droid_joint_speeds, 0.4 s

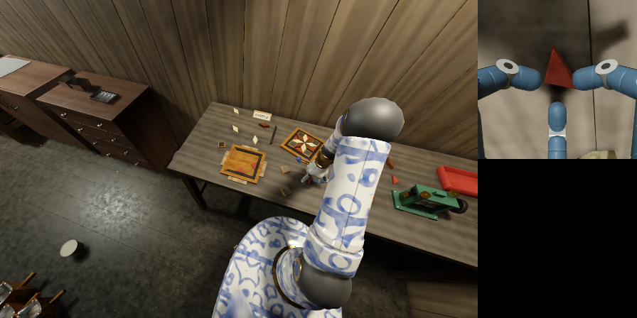R joints -6 43 -12 112 17 27 21, 487 -30 828, 0 -1 -100, 77 -64 1, 32, tips 0 -24 132, 21 11 133, -21 12 132. Torso joints 571. Base. Camera 7 175 1583, 52 19 -83, 34 -94 0

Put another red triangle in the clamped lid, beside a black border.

[0.03, 0.11, 0.04, -0.02, 0.03, -0.09, -0.02, 0.78, 0.000, 0.000, 0.000, 0.000, 0.000, 0.000, 0.000, 0.000, 0.000, 0.000, 0.000, 0.000, 0.000]
